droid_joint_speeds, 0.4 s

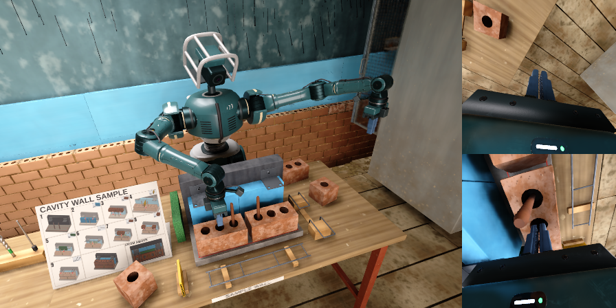R joints 100 20 -110 70 -76 78 -43, 560 -118 879, 0 0 -100, 100 0 0, 5. L joints 127 70 -114 55 93 -106 3, 419 621 1045, -1 0 -100, -36 93 0, 5. Torso joints 326. Base. Camera 1222 -205 1555, -84 19 -51, 27 96 -7

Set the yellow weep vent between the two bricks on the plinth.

[0.17, 0.10, -0.08, -0.12, 0.15, 0.09, 0.46, 0.69, 0.00, 0.00, 0.00, 0.00, 0.00, 0.00, 0.00, 0.93, 0.000, 0.000, 0.000, 0.000]
